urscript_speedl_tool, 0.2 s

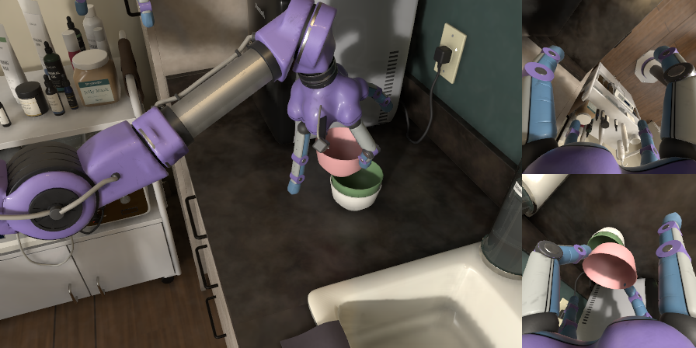R 133 516 671, 30 93 22, -57 -1 82, 93, tips 0 -56 179, 122 0 175, 0 56 179, -116 0 177. L -254 315 905, 0 100 0, 34 0 -94, 195, tips 0 110 179, 110 0 179, 0 -110 179, -110 0 179. Camera 680, -2 66 75, 100 4 0

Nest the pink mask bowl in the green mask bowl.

speedl(in_tool([-0.098, -0.027, 0.049, -0.02, 0.00, -0.02]), a=5) # right
rq_move(153) # right
set_thumb([0.000, 0.000, 0.000]) # right
set_index([0.000, 0.000, 0.000]) # right
set_middle([0.000, 0.000, 0.000]) # right
set_ring([0.000, 0.000, 0.000]) # right
speedl(in_tool([0.000, 0.000, 0.000, 0.00, 0.00, 0.00]), a=5) # left
rq_move(0) # left
set_thumb([0.000, 0.000, 0.000]) # left
set_index([0.000, 0.000, 0.000]) # left
set_middle([0.000, 0.000, 0.000]) # left
set_ring([0.000, 0.000, 0.000]) # left
